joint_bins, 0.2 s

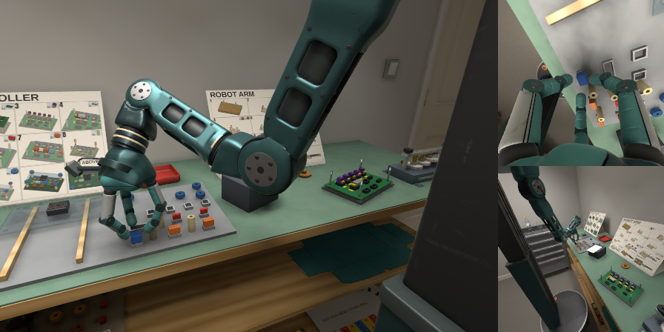R joints -36 14 98 43 -109 104, 339 275 56, 0 0 -100, 62 -79 0, 32, tips 0 -24 153, 21 12 153, -21 12 153. Torso joints 755. Base. Camera -167 290 365, 83 -43 -36, -45 -89 3

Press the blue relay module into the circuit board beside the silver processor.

128 126 119 126 136 122 55 128 128 128 128 128 128 128 128 128 128 128 128 128
